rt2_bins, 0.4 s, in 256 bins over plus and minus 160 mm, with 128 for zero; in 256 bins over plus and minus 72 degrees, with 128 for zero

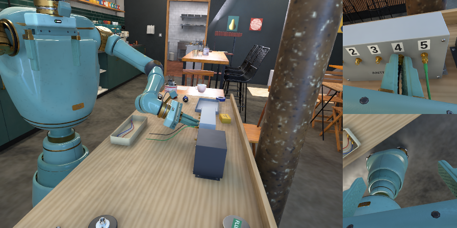R 385 -224 1161, 0 0 -100, 0 -100 0, 110. L 648 159 922, 83 45 -35, 30 -87 -40, 7. Base. Camera 947 -591 1255, -45 82 -35, 87 50 5

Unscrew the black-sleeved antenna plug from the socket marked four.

0 128 128 128 128 128 128 0 128 129 128 44 103 139 244 128 128 128
